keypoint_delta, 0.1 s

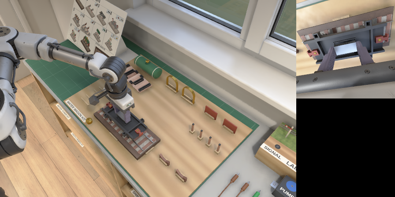R -131 717 550, 0 100 0, -67 0 74, 50. Base. Camera 817, -4 75 66, 100 5 0

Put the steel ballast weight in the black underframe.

R500502500497500503503500497
